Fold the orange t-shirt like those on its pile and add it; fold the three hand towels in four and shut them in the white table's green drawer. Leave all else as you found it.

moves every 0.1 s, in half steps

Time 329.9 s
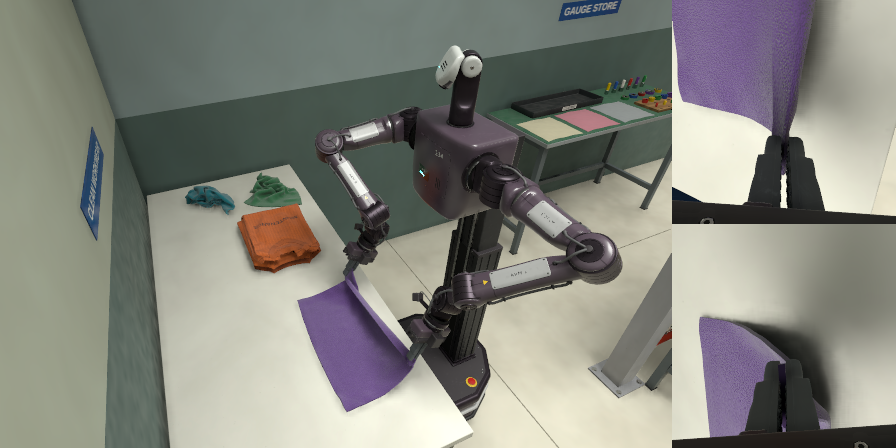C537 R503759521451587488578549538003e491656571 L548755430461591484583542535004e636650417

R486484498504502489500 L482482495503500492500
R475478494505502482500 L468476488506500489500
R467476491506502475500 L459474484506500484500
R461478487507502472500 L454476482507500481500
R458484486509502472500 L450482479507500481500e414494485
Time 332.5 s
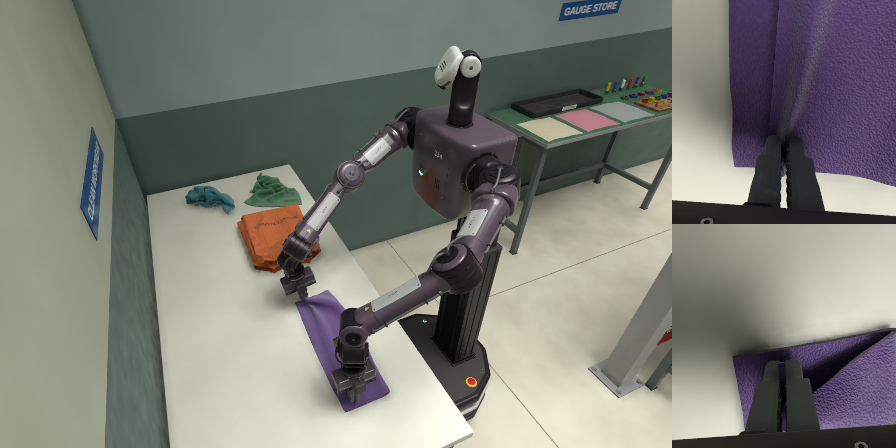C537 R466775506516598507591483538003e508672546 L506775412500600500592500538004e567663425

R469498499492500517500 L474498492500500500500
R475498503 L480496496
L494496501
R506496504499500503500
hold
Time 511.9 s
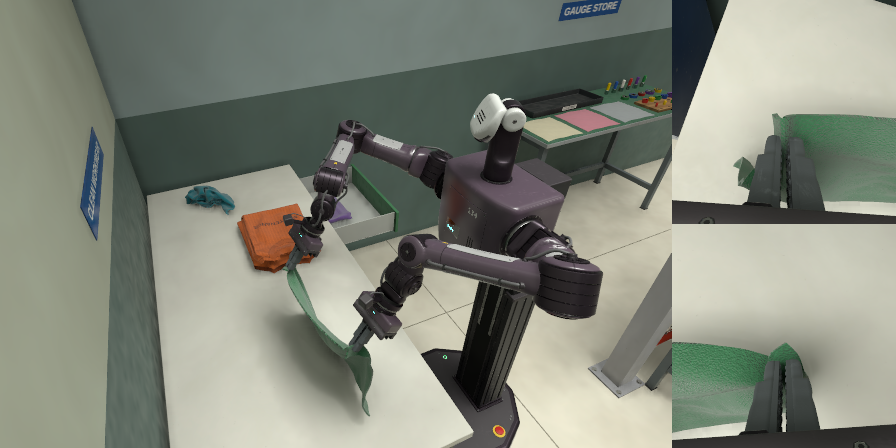C537 R460708480449583478452494587003e510645566 L504705402447582477450492586004e595625373

R492432530482514517500 L448450478479516516500
R492438526483514519500 L450452479479516516500e497490508
R494452516484512518500 L461464483483514515500e498492505
R497470508488508512500 L474476488487510510500
R499484503494506507500 L489488492
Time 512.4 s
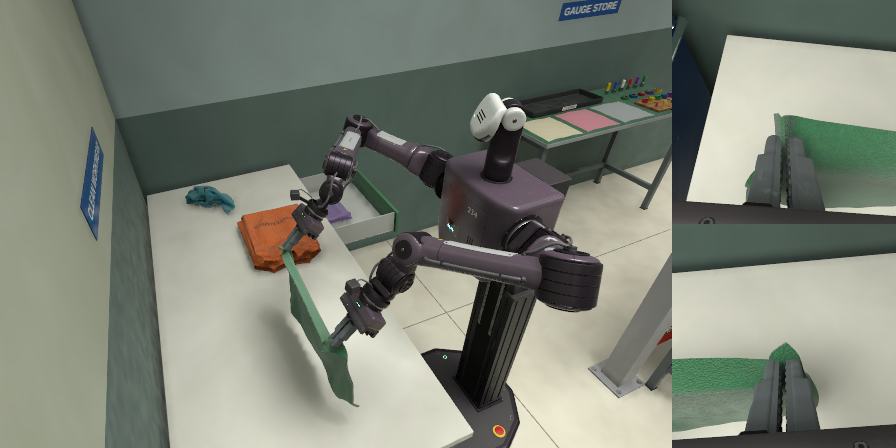C537 R458696484435571472461501592003e516645576 L493695398435571473461500592004e595623374

R501494502499502503500
L504498498498500501500
hold
L504500500500500500500
hold
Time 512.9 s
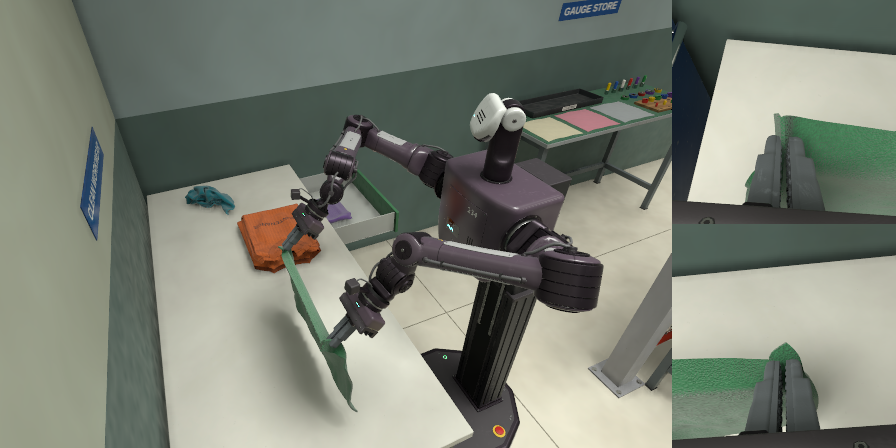C537 R458695484435570472461500592003e516645576 L493695398434570473462500592004e595623374

hold
hold
hold
hold
hold
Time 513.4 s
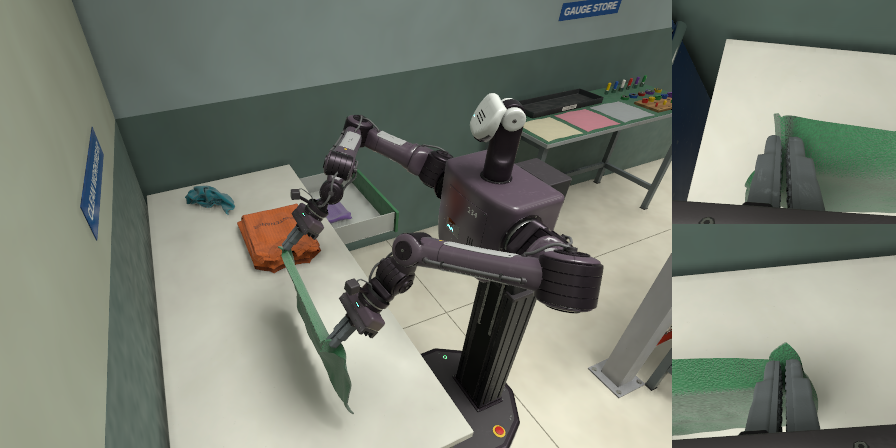C537 R458695484435571472461500592003e516646576 L493695398434570473462500592004e595623374

hold
hold
hold
hold
hold
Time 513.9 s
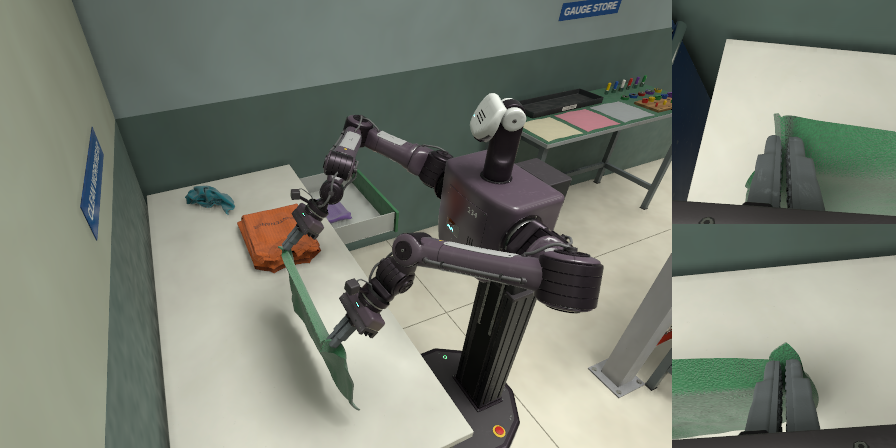C537 R458695484435571472461500592003e516646576 L493695398434570473462500592004e595623374

hold
hold
hold
hold
hold
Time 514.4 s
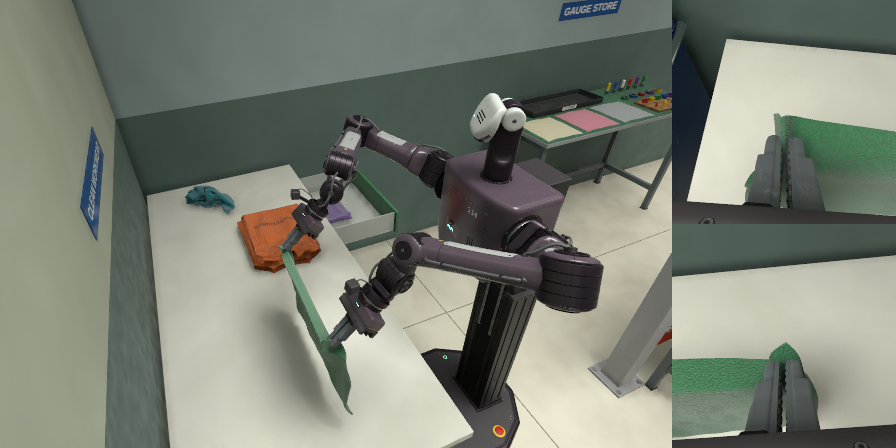C537 R458695484435571472461500592003e516646576 L493695398434570473462500592004e595623374

hold
hold
hold
hold
hold
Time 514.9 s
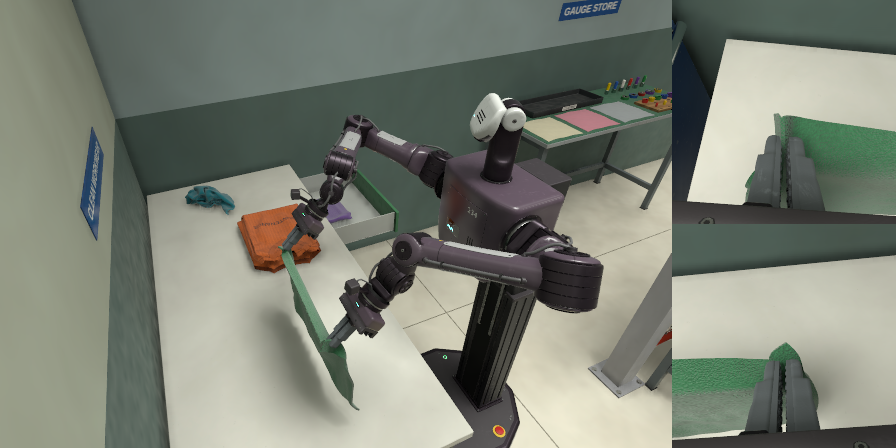C537 R458695484435571472461500592003e516646576 L493695398434570473462500592004e595623374

hold
hold
hold
hold
hold
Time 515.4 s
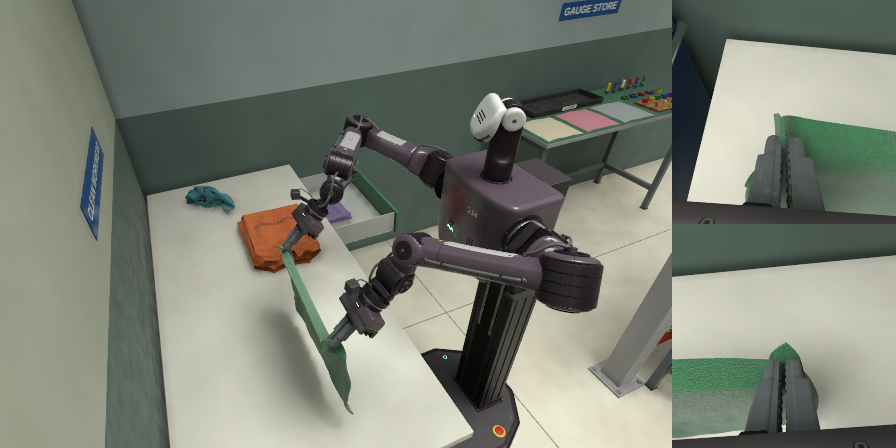C537 R458695484435571472461500592003e516646576 L493695398434570473462500592004e595623374

hold
hold
R489500494 L493500494
R476502487 L480504490498500501500
R462510480499502503500 L466512483499500503500
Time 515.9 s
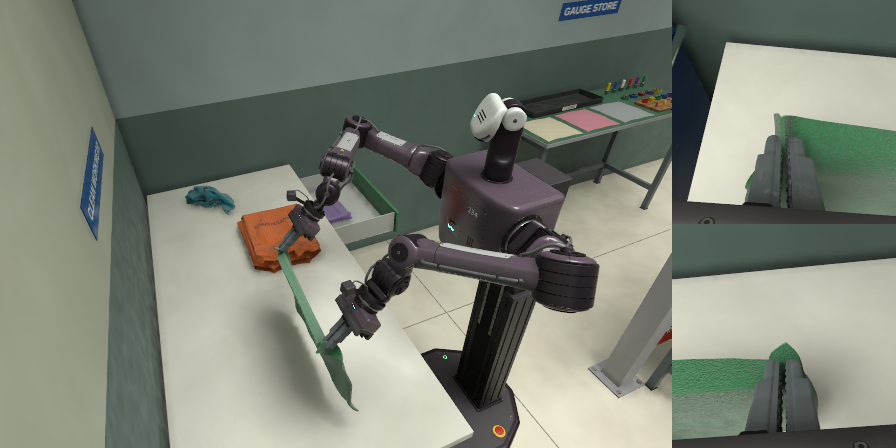C537 R454696482435570473462500592003e515646575 L489695397434570473462500592004e594623374

R453520476498500505500 L457522478497500504500
R460534477498500505500 L463536482497500504500
R477546484498500505500 L480548490498500505500
R506548499501500502500 L508552503499500503500e485540487
R532546512501500497500e500512504 L533550513501500497500
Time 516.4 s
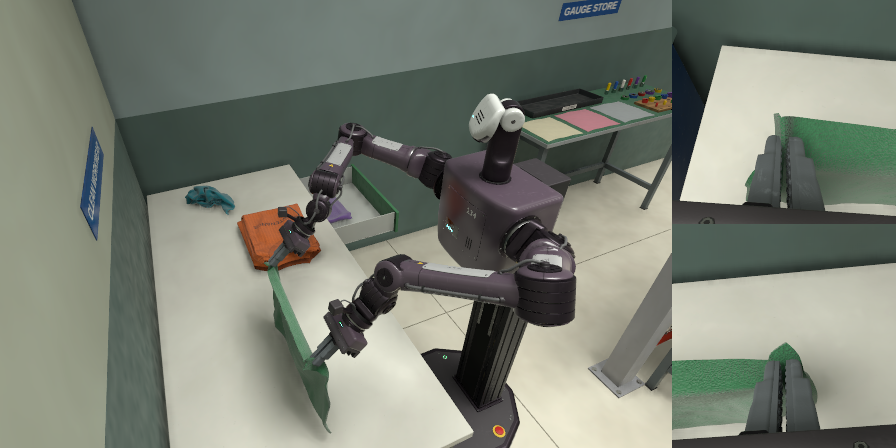C537 R448707479433569472462500592003e512650571 L484707394433568472462500592004e588630373

R547544516502500495500 L548546517502500495500
R551540520502500495500 L551540520502500495500
R550540523502500495500 L551540520504500494500
R548538522502502495500 L550538521502500495500
R549538519503502496500 L550538521502500495500
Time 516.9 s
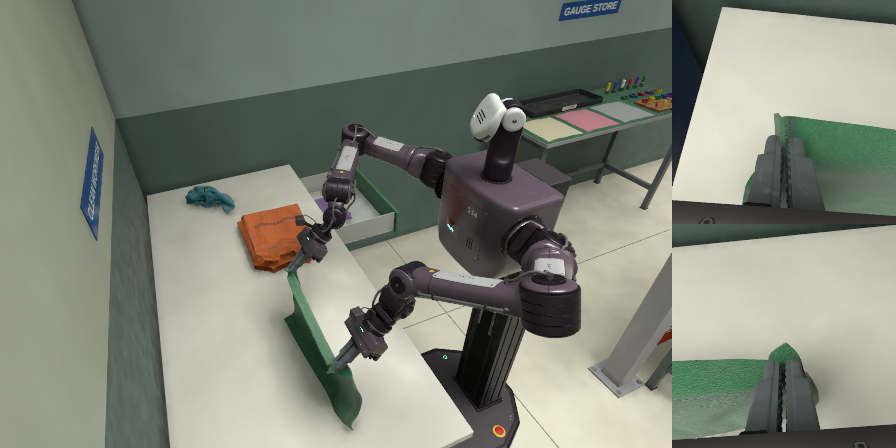C537 R460717484436572473462500592003e514653576 L496717399435572473461500592004e589634370

R551536520503500496500 L551538520502500495500
R552536522502500495500 L551536520500500496500
R552536522502500495500 L552536522500500496500e499528489
R551538520502500495500 L552538522501502493500e499530489
R551538520504500494500 L551538520503500492500e498522492
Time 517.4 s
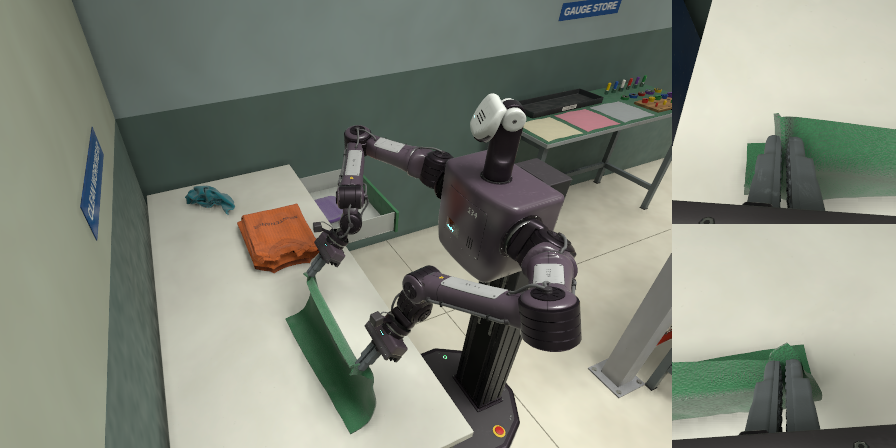C537 R474728490439575475462500592003e517657581 L509728405439575474462500592004e590640368

R551538520503500492500 L551536520503500492500e493514499
R551536520503500492500 L552536522503500492500
R552534522504502494500e502508504 L554536521503500492500
R553536524504502494500e503504505 L554536521501500493500e496526495
R552536522502500495500 L552536522501502493500e497540493
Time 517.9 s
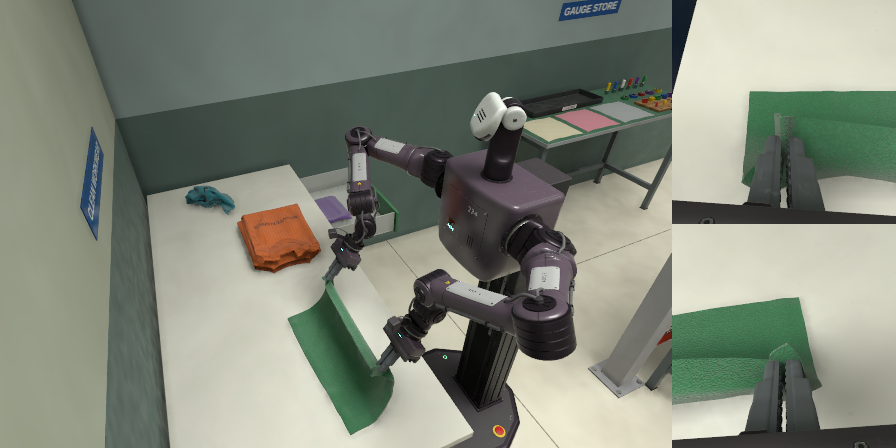C537 R489740496445580477462500592003e518659583 L525740411445580477462500592004e588644367

R552534522504500494500 L554536521503500492500e497534495
R552532522503500492500 L552532522502500495500
R554534521501500493500 L554534521502500495500
R554534521502500495500 L555534523502500495500e495538498
R552532522504500494500 L552532522501500493500e494546496
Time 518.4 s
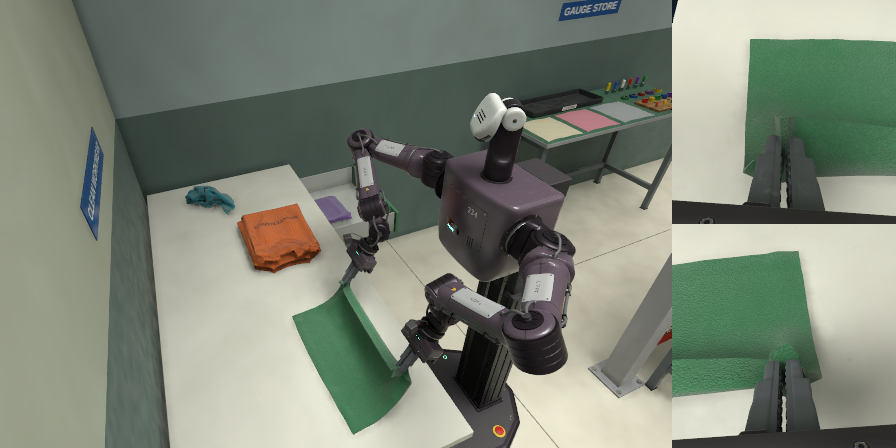C537 R503749502450584479462500592003e521663586 L539749417450584479461500592004e586653366

R543526517e504508505 L543526515502500495500e495530498
R530518512501502497500e503516505 L529520511
R515510508e504512503 L516510506499502498500
L506500504
hold
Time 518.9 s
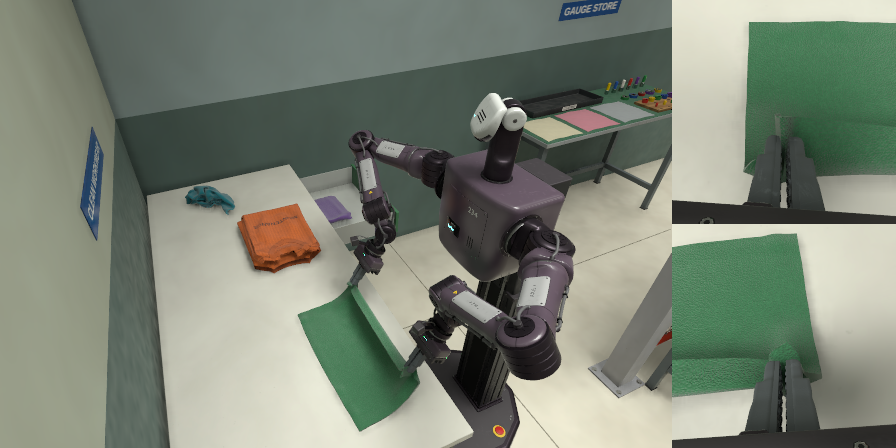C537 R508752504451585480462500593003e522665588 L544753419451585479462501592004e584658367

hold
L502498499500500500500
hold
R502498499 L503498501
R500500496
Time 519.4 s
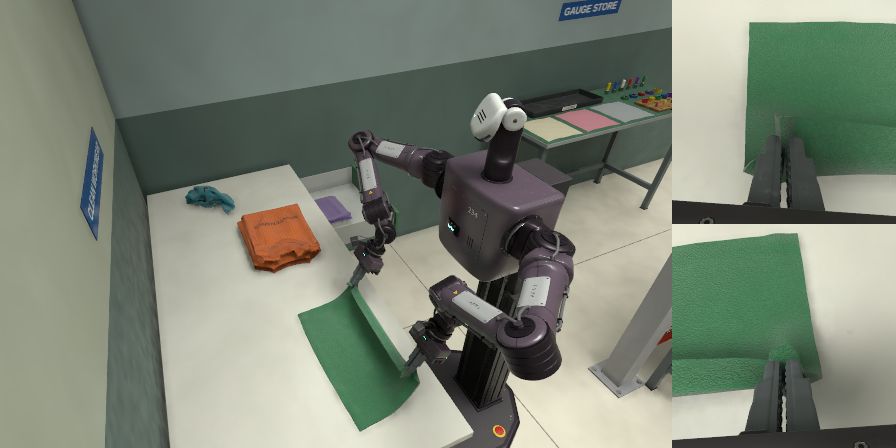C537 R508752504451585480462500593003e522665588 L544752419451585479462500592004e585658367

hold
hold
hold
hold
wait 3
R493492494503498496500 L496492495503500496500
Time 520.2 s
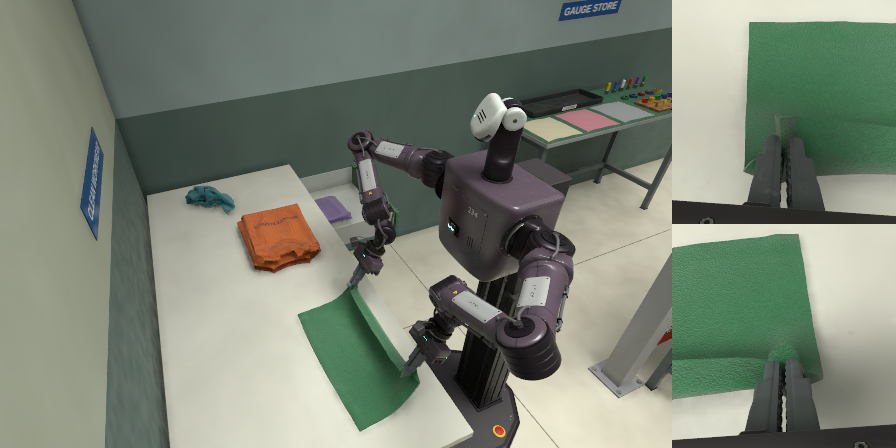C537 R508753503451585480462500593003e521665587 L544752419451585479462500592004e585658367

R484482490503498492500 L489482492503498492500
R474476483506498489500 L482476484506498489500
R464474479510496484500 L474476481508496485500
R458476476511496481500 L467480478511496481500
R457484474509496481500 L463484478510496480500
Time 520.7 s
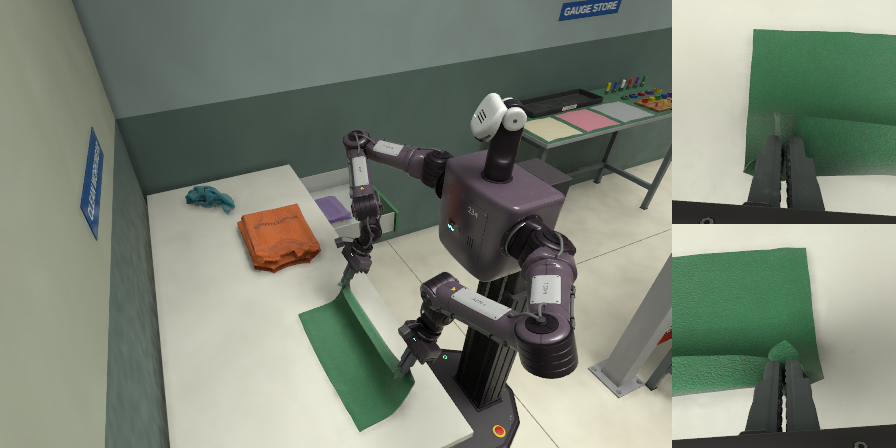C537 R500747499463592485459499591003e516660579 L538747415463591484459499591004e591653364

R454492473509498482500 L460490477509496482500
R453500476509498482500 L460500477508498483500
R455508475508498483500e475494452 L460510477507500486500
R456518477505500487500e478496453 L461518478507500486500
R457524478504500489500 L461524478505500487500
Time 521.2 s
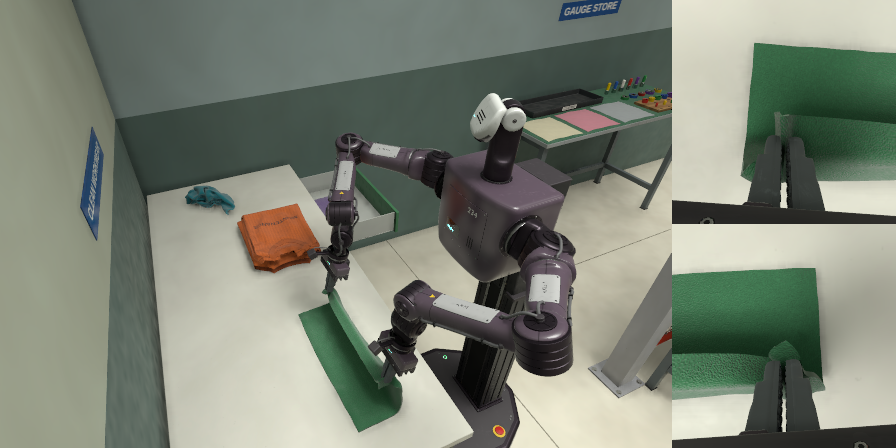C537 R487749491479597491457499590003e509658567 L526749409478597491457499590004e588652366

R459528479506500489500 L461528478506500489500
R462532480505500487500 L462532480506500489500e461512520
R462534480505500487500 L465534481505500487500e456508525
R464538484506500489500 L466536483503500488500
R466540485504500489500 L466540485504500489500
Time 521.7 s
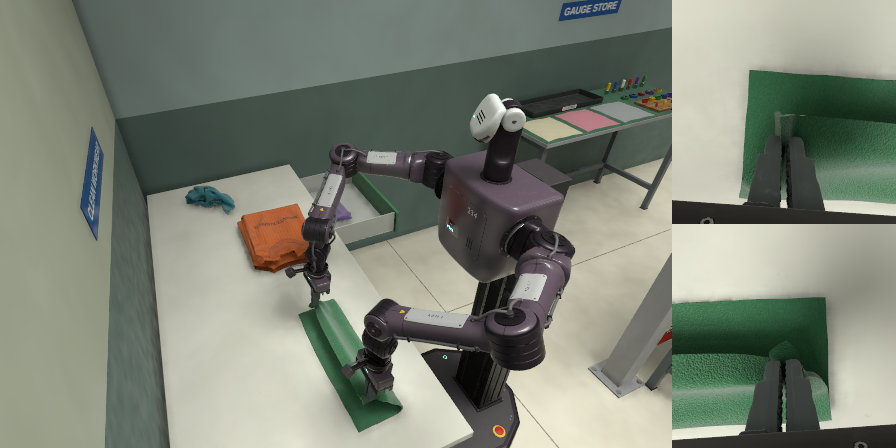C537 R476757486490599496457499590003e504662553 L516757404490599496457499590004e578656371

R470542488504500489500 L469542486504500489500
R473544490505500491500 L474544488504500489500
R481538493503500492500 L483538492503500492500
R492528497502500495500 L491528495502500495500
R500512500501500497500 L499514498
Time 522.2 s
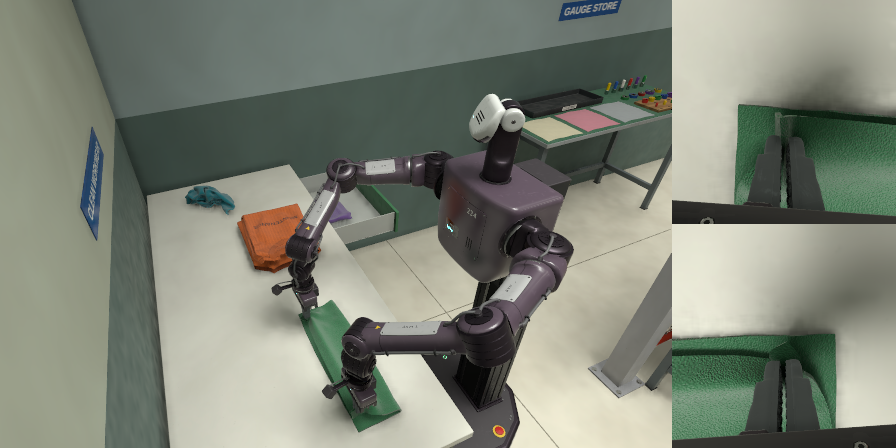C537 R469769483500600500457500590003e503668541 L508769400500600500457500590004e570662377

R503502501
hold
hold
hold
hold
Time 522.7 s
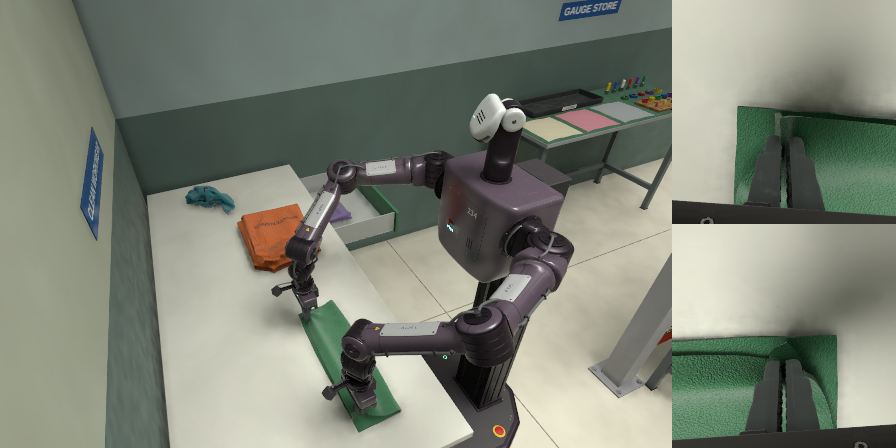C537 R469770483500600500457500590003e503668541 L509770400500600500457500590004e569663378

L502498499
hold
hold
R500498500506500504500 L502500499494500496500
R497500499514500507500 L500500500486500493500
R496502500521500508500 L499502498478500490500
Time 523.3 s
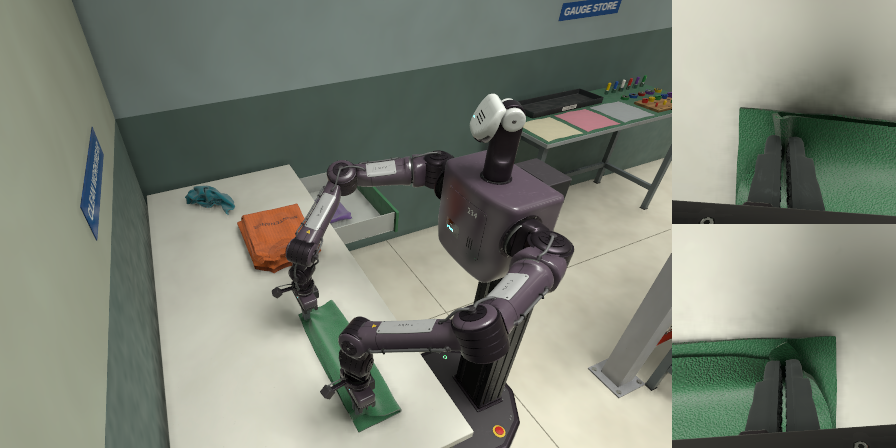C537 R468770483498600505457495590003e503668537 L508770400502600495457505590004e567663380

R496504500527500511500 L496504497473500489500
R496502500531500514500 L499504498468500488500
R498502501531500514500 L499502498467500487500
R500506500527498511500 L502504499473500489500
R501510502522500510500 L503510501476500491500
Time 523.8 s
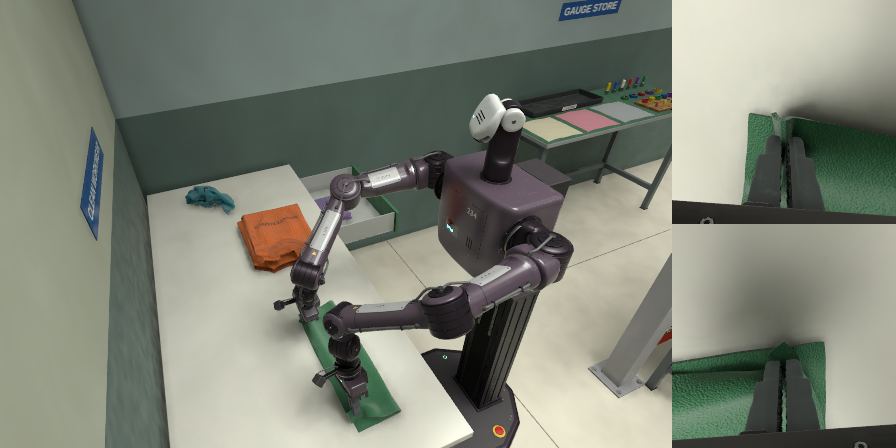C537 R467772482488594530458467585003e506670518 L507772400513595470459533585004e555665396

R503514501512500507500 L503516501
R504518500504500503500 L501516502
R503516501489500496500 L503516501511500504500
R503510501476500491500 L503512501522500510500
R503506501475500490500 L504504500523500511500
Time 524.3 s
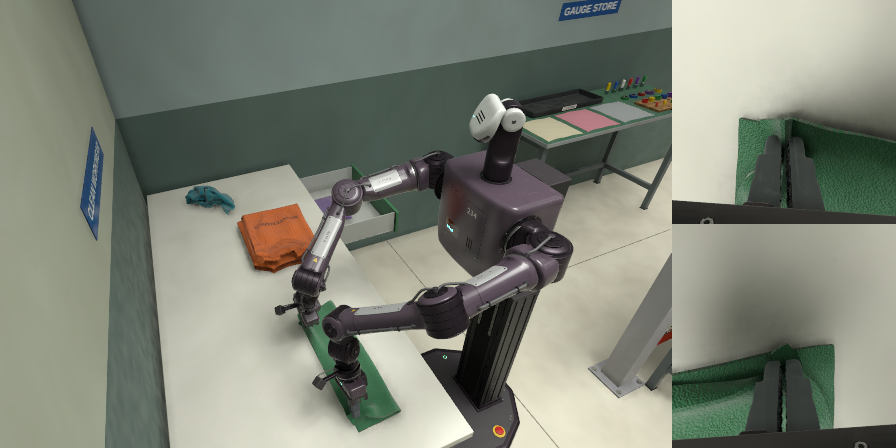C537 R467775482488595528459470586003e506672519 L507776400512595472458530586004e555668396

R504506503482500491500 L504502500519500507500
R504504503489498496500 L502502499511500504500
R503504501
R503504501499500498500
hold
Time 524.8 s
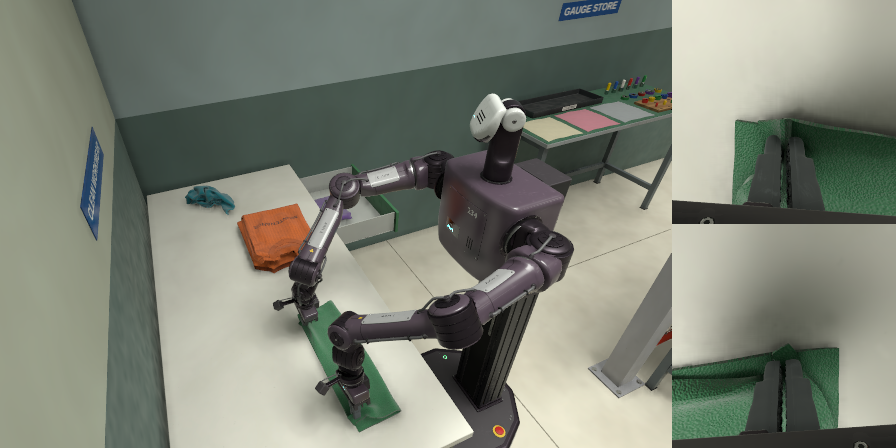C537 R467776482491598520457479588003e504672525 L507776400508598480457522588004e559667390

R504504503
R504504503497500499510 L503502501503500501510
R504506503495500498506 L503502501505500502505
R504508503494500496513 L502502499508500503512
R503508507491500495500 L502502499511500504500
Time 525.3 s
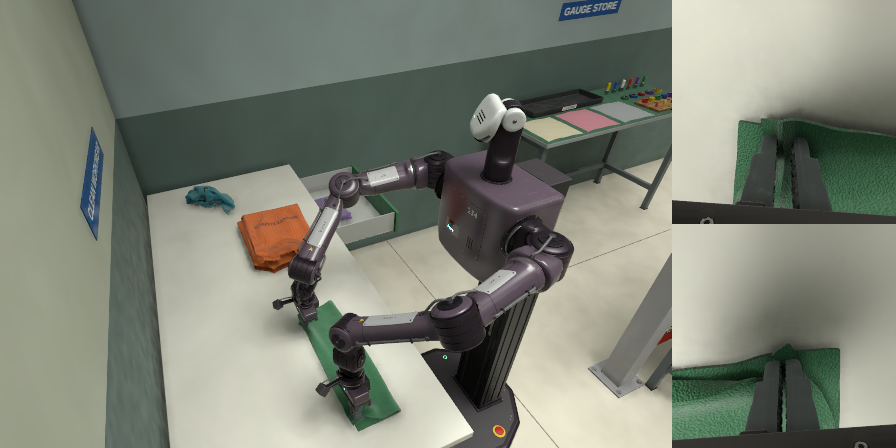C537 R467776482493598517457481588008e504672526 L507776400507598483457518588014e560667388

R502506508489500496516 L502502499511500504510
R501504511491500495500 L505502496511502504500
R500504513491500495520 L507502490509500505521
R501504511491500495500 L507502490509500505500
R501506511494500496508 L507502490507500501508
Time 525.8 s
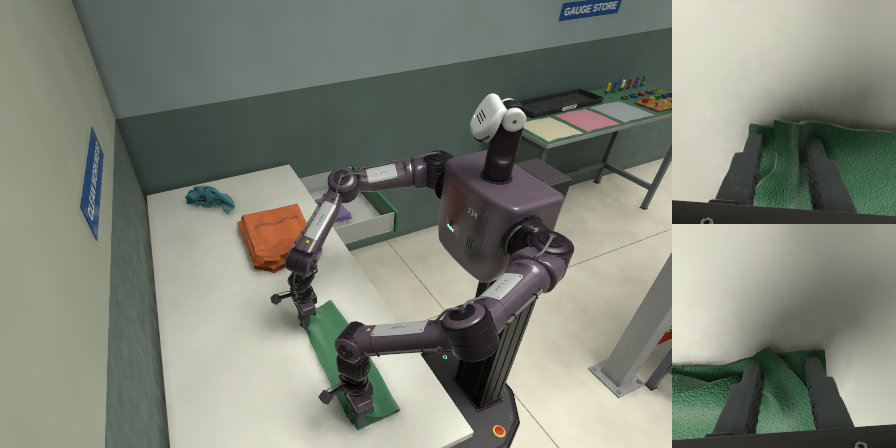C537 R466776484496600508457491590032e503672534 L508776398503600492457509590032e565667382

R500504513495500498500 L507500490504500500500
R501504511 L506500493503500501500
R500504509499500498500 L504500494501500502500
L504500498
hold
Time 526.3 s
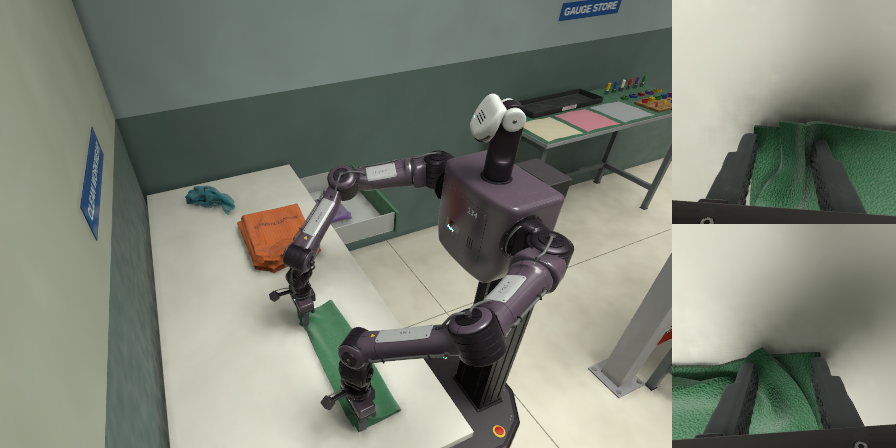C537 R465776486498600505457494590040e503672537 L509776396502600495457506590040e567666380

hold
R501492506497500499500 L504488494503500501500
R500476509493500499500 L507472490505500502500
R500454513492502502500e499470536 L507454497506500504500e515472484
R504434518492502506500 L505440511506500504503
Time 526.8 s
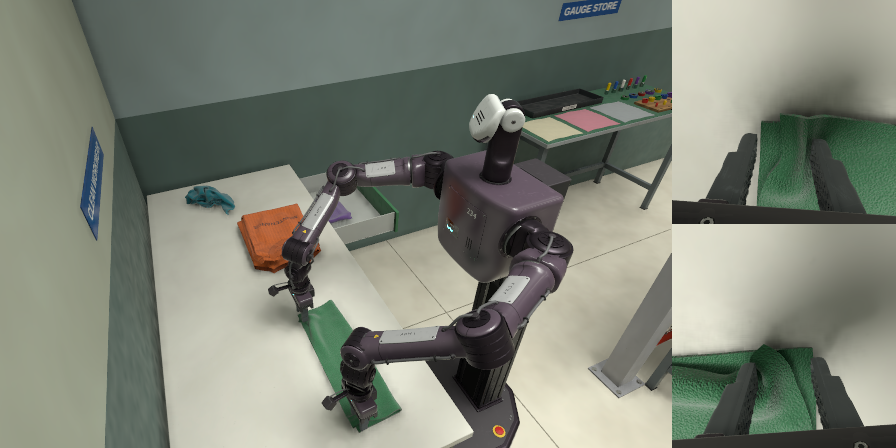C537 R465771488498600502458498591040e503668542 L509771395501600498457502590040e570663377

R513428527493502508500 L504440527
R522432532493504510500 L504448542502500499505
R524436533494504511500 L502452552
R526438532495502509500 L503456554
R528438531497502508500 L503456554
